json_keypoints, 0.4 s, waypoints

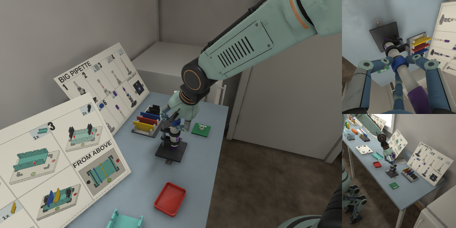R 370 -264 154, 32 -33 -89, 61 -65 45, 33, tips 0 -23 146, 23 12 146, -22 12 147. Camera 246 235 574, 22 -77 -61, -96 -28 1
{"arm": {"points": [332.2, -225.2, 261.1, 353.9, -247.0, 142.1, 386.3, -281.6, 166.2], "thumb": [0.0, -22.9, 146.0], "index": [22.9, 11.9, 146.2], "middle": [-21.9, 11.9, 146.5]}}

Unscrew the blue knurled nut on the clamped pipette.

{"arm": {"points": [319.8, -245.2, 261.4, 354.7, -259.3, 145.8, 386.3, -272.9, 163.5], "thumb": [0.0, -10.3, 140.2], "index": [3.2, 4.2, 137.6], "middle": [-2.0, 5.5, 137.8]}}
